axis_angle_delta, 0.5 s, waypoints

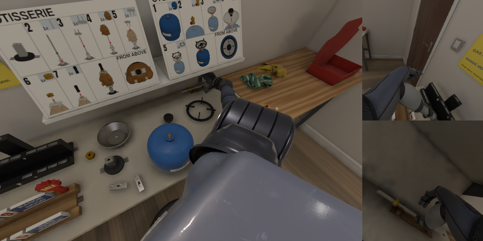R 411 -753 68, 46 -25 -85, 75 -40 53, 26, tips 15 26 124, 23 67 126, 6 67 125, -10 40 66, -21 39 59. L 608 321 343, 67 -47 -58, -57 -82 0, 96, tips 15 12 123, 21 -106 124, 4 -106 125, -13 -107 122, -28 -104 102. Base. Head -55 53. Camera 93 -61 653, 35 -49 -80, -82 -57 0

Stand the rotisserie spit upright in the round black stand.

right position: 2.1 -0.2 -2.9; rotation: 0.51 0.84 -0.19 11.2; gripper: 2.7; thumb: 0.0 0.1 0.0; index: 0.0 -0.1 0.0; middle: 0.0 0.0 0.0; ring: 0.0 0.0 0.0; little: 0.0 0.0 -0.1
base: 0.0 0.0 0.0
